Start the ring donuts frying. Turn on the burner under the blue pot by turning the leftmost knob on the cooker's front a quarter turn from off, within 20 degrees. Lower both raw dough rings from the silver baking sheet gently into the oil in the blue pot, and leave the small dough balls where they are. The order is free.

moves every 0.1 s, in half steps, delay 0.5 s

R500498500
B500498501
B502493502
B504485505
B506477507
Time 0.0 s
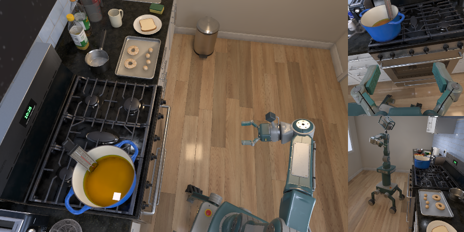C563 R567690336407534511516512598070

B507470510
B509463512
B511457514
B513452515
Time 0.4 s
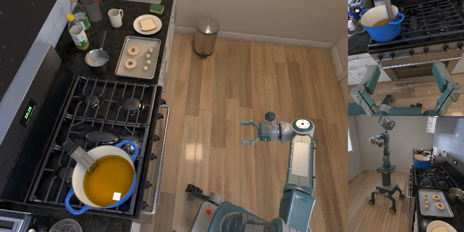C563 R567690338407534511515511598070

B514448517
B515443519
B516439521
B517435522
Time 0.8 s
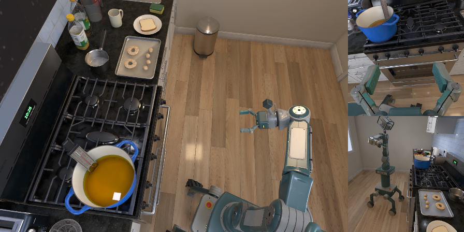C563 R567690353406534507512511599070

B518433522
B519431523
B519430523
B519430523
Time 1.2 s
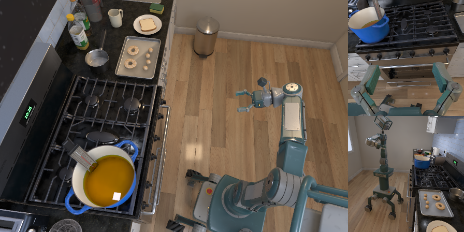C563 R566690376406534502506512599070

B518431523
B518432523
B518434522
B517437521
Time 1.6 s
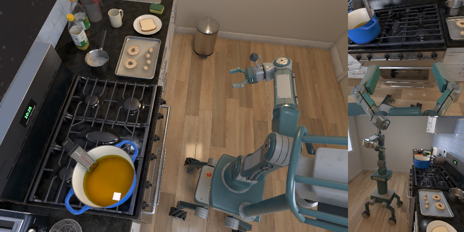C563 R563690405406534496500512599070

B516441519
B514445518
B513450517
B511456515
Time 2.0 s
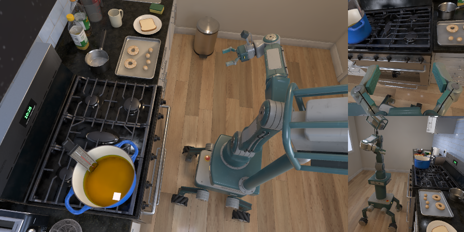C563 R558690433407534489493512599070

B510462512
B508469510
B506475508
B504482506
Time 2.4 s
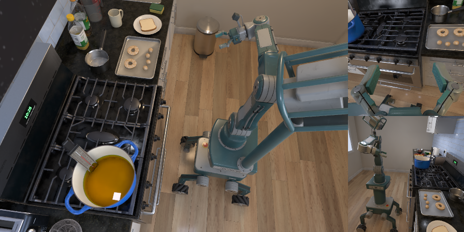C563 R553690456407534484487512598070

B503489504
hold
hold
hold
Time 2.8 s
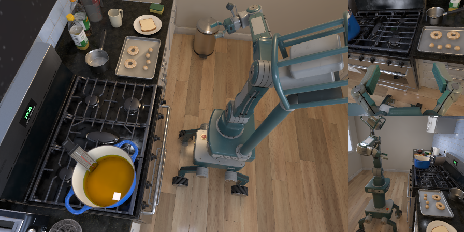C563 R549690469408534481484512598070

hold
hold
R472514508494492495500 B500500500
R440532514488484487496
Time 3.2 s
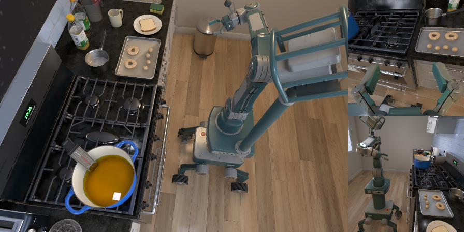C563 R548690472408534480483512598070

R412548522484482478500
R398556526486484470494
R390562526490488465500
R389562528496492462495
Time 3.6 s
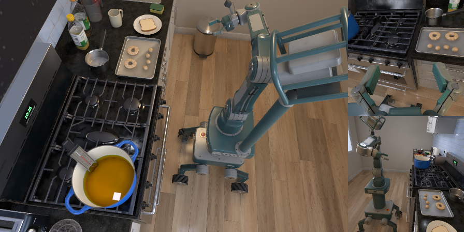C563 R546691472409535478482513597070

R387562529503498460500
R387562529507504461495
R387562529512508465500
R389562531517512468496
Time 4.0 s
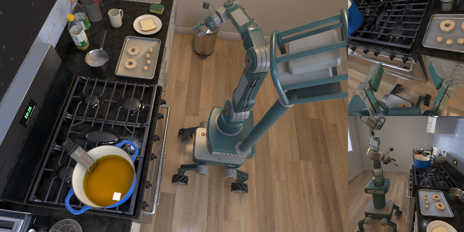C563 R525703477421550464474527593062

R389560531519514472500
R387560529521514476496
R389562531524514481500
R390564529525516487497
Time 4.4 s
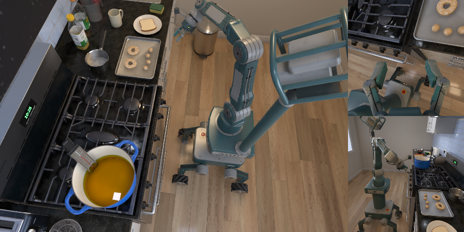C563 R501717483438571466483530594053

R391566528522514490500
R394568528519512493500
R399574529518510497500
R404576525513506500500
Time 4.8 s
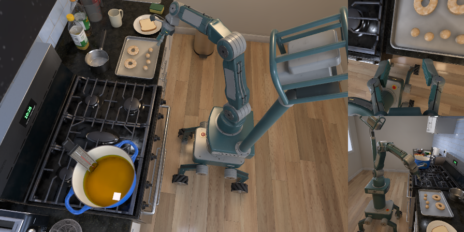C563 R476731489450585483497517598045

R422568520507502501500
R444554515504500501497
R471530509
hold
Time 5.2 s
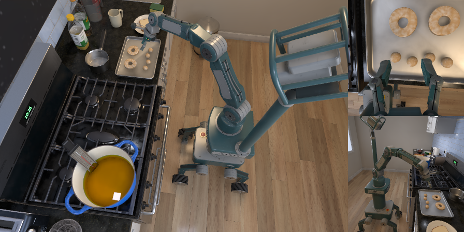C563 R453747495455589500506503600042

hold
hold
hold
hold
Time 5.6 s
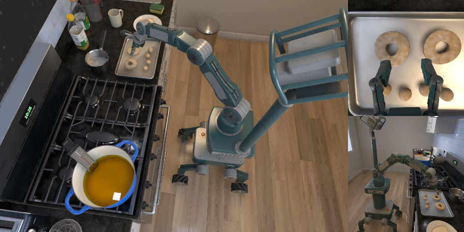C563 R440759499455589503506500600039

R501496498500498500500
R501500498
R500520497
R500540494
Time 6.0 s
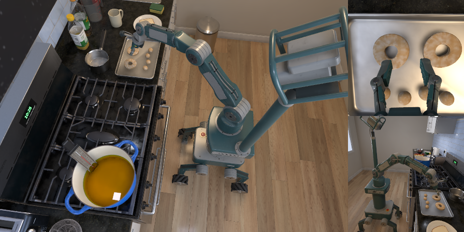C563 R440759499455589503507500600039

R495556493
R492560493500498500500
R490552496
R491536498
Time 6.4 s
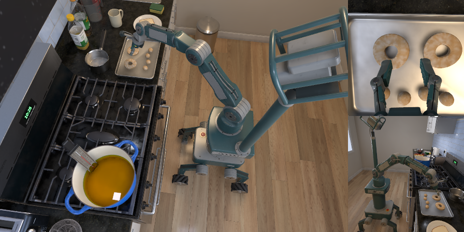C563 R440761499455589503506500600039

R491522498
R493512499
R497506500
hold
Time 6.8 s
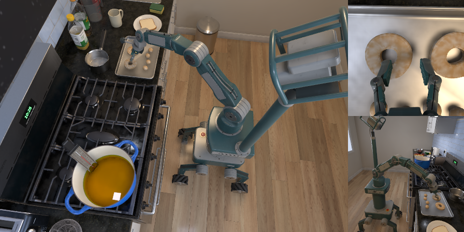C563 R438773498455589502505500600039

hold
R503496497500500500474
hold
R501496498
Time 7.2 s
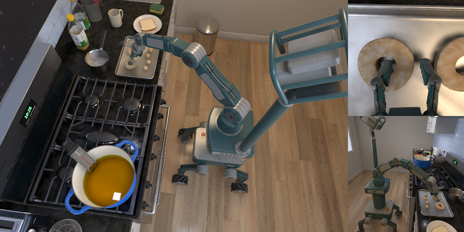C563 R436778498455589502505500600039

hold
hold
hold
R503494500
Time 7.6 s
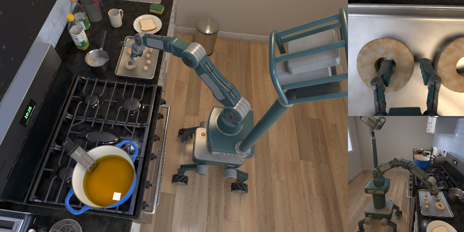C563 R437778497455589502505500600032

R503486500507498498500
R503474500515496495500
R503458497523492491500
R504450495530490489500
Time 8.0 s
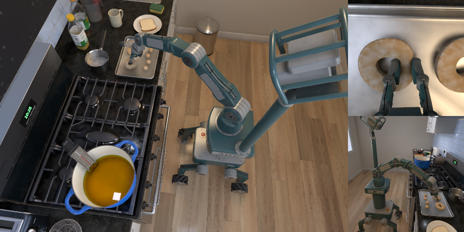C563 R436777498455589502505500600014

R504444493533488489500
R505446491535488488500
R506446490535488488500
R508448488533488489500
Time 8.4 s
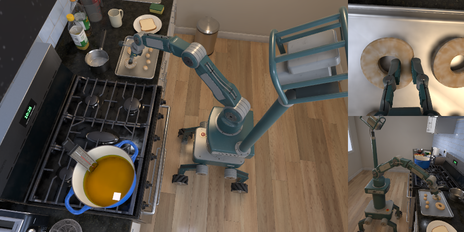C563 R437773498458590510501490600014

R506452487530490489500
R506458487528492489500
R505474491517494493500
R503488497
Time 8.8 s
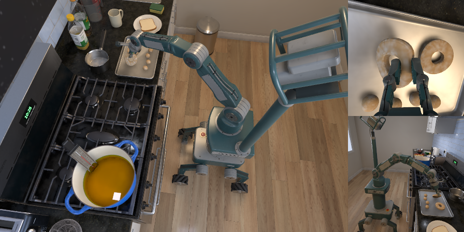C563 R438762496464589529491466594014

hold
hold
hold
hold
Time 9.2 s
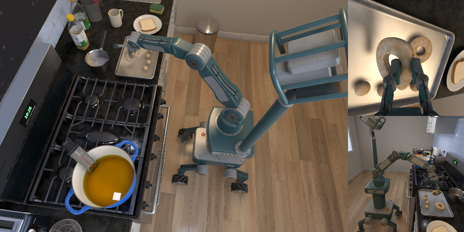C563 R438754494467584543482450585014

R504496498
R504494498
hold
hold
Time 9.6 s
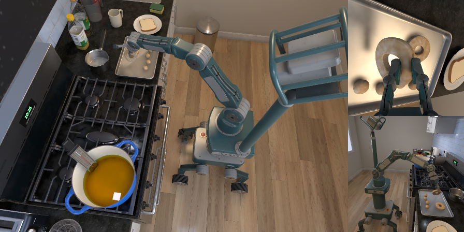C563 R438754494468584543482450585013

hold
hold
R502484470500494500500
R500470439503486500500
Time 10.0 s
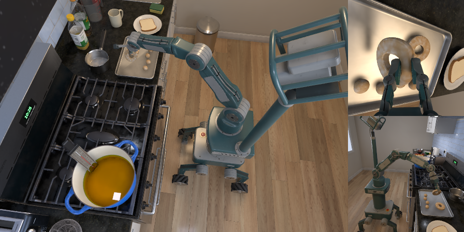C563 R439754494468584543482450585013

R498454408503480500500
R498450390504476498500
R498444380504474498500
R495442377503474500500
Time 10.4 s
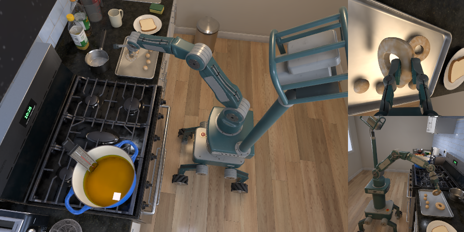C563 R439753492467585542480450585013

R495442377503472500500
R497442375504472498500
R497442375503472497500
R497442375501472498500
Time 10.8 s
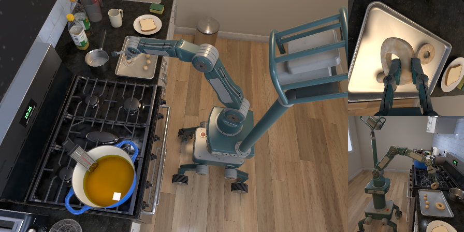C563 R438744470461583539466448578013

R498444377503472500500
R497446375503472500500
R497448375503474500500
R498452374501474498500
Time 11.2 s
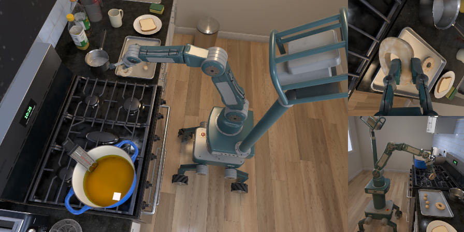C563 R437732443454583532451446568013

R499454372501474498500
R498460371501474498500
R498464371500474500500
R498468371500474500500
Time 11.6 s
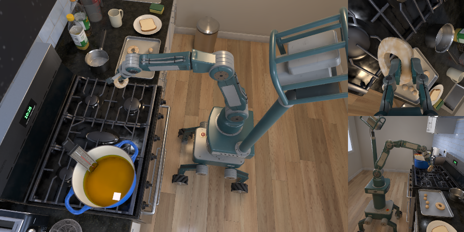C563 R436721416449582525438445556013

R499472370500476500500
R500478368500478500500
R500484368498478499500
R500488368497478500500
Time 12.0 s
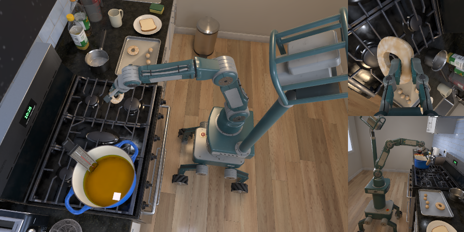C563 R435712388446582516428445542013

R502492367497478500500
R503496368497480500500
R503498368497480500500
R502500372497480500500
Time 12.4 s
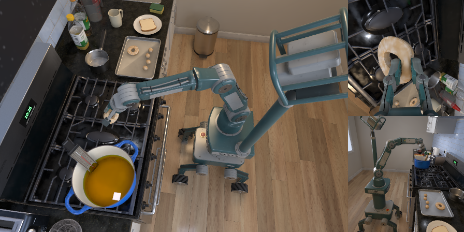C563 R435708359444583507422445529013

R499516388497486497500
R498542411494494495500
R494576442491504489500
R494598471489512488500
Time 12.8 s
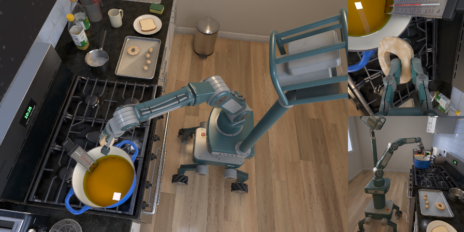C563 R435708330444583497418445517013

R494600489489514488500
R495586496491514489500
R494566500492512491500
R495550503492512491500
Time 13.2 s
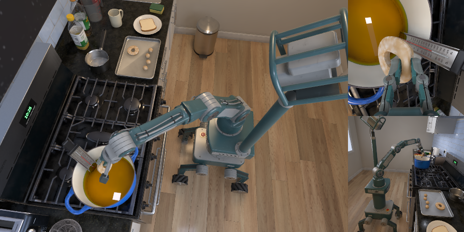C563 R435717309448585491415450515013

R493540508486514488500
R490538512482518484500
R486534517478522483500
R483534520476524482500
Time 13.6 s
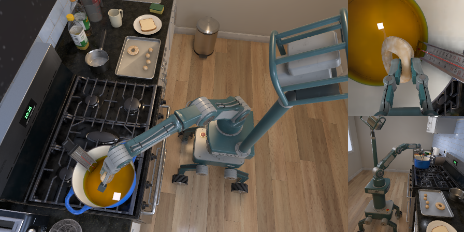C563 R433737307455589490413458527013

R483530520474524481500
R483532520474524481500
R484528518476522482500
R487522515481518486521
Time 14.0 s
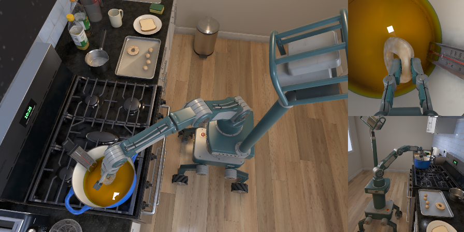C563 R430746309463592485414472543013

R492512509488510492500
hold
hold
R504494501500500500500
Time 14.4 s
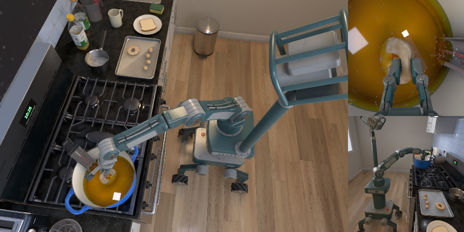C563 R426754313473593474421494561013

R511484496
R516474490
R514478493
R507492498
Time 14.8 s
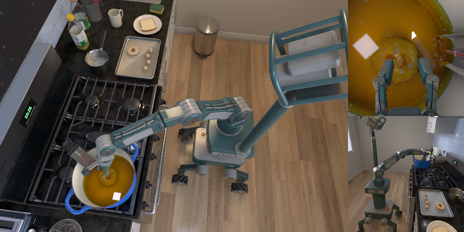C563 R424756314475592470423500564034

hold
hold
hold
hold
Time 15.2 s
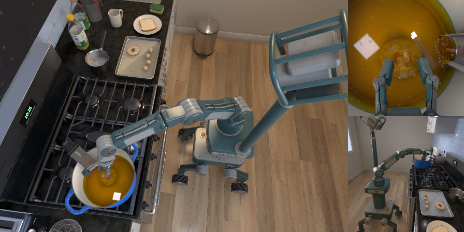C563 R426752312475592470423500564034

R502496504
R503496505
hold
hold
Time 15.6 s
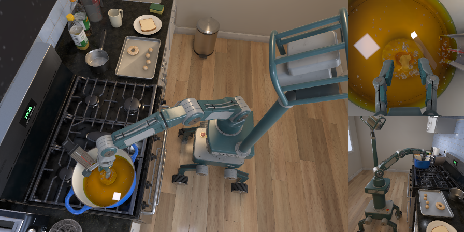C563 R426753312475592470423500564034

hold
R508462497499496502500
R515424492497492503500
R522392493495488503500
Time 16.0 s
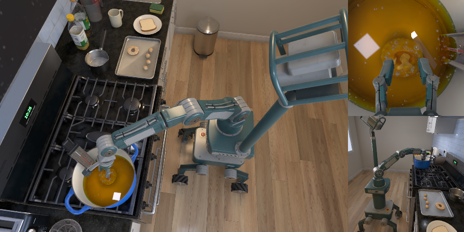C563 R426753313475592470423500564034

R524382502495488503500
R525398545495498503500
R522426588496508502500
R519460619499516502500
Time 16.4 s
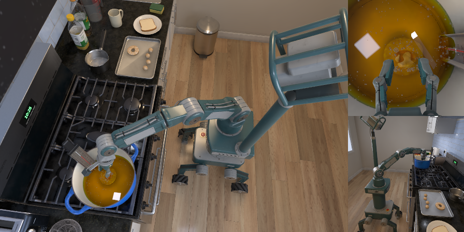C563 R428745312475592469422500562034

R514484631500520500500
R513496635500522500500
R511498634500524500503
R511498634500524500503
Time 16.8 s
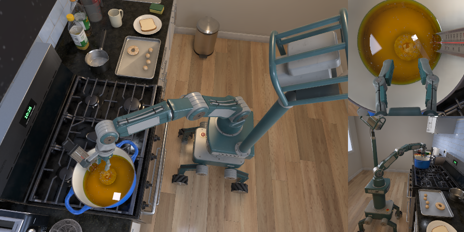C563 R432725320474590465420500561034

R511498634500522500500
R511496634502522501500
R511496634502524501500
R511496634500524500500
